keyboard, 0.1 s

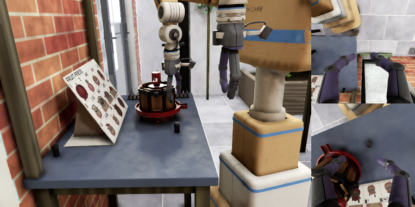R 59 290 942, 4 100 7, -39 8 -92, 72, tips 0 -48 146, 0 41 146. L 159 166 563, 0 100 0, 1 0 -100, 31, tips 0 24 146, 0 -24 146. Base. Camera 441, -2 32 95, 100 5 0

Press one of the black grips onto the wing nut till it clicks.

R> d1 f16 s5 k1 q1 j1 x19 thumb 0 3 0 index 0 -3 0 L> s1
